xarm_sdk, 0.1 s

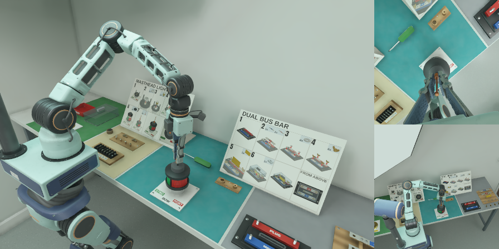R 239 -381 173, 0 0 -100, -52 -85 0, 12. Base. Camera -367 -749 712, 76 42 -49, 51 -86 4
arm.set_servo_cartesian([239.5, -380.9, 173.3, 179.9, -0.2, -31.6])
arm.set_gripper_position(77)
base.move(0.0, 0.0, 0.0)

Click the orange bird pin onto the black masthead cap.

arm.set_servo_cartesian([238.9, -380.1, 171.3, 179.9, -0.3, -31.6])
arm.set_gripper_position(42)
base.move(0.1, 0.1, 0.0)
